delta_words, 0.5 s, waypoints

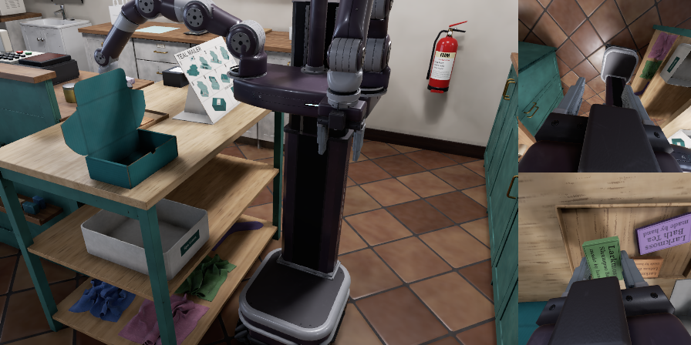R -546 537 1409, -6 100 1, 31 0 95, 55. L 185 402 828, 5 99 10, -90 0 44, 70. Base. Camera 602, 0 49 87, 100 0 0

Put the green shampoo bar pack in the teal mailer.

R right 143 up 27 away 14 cw 2 tipright 1 close 9 L away 1 B500500500
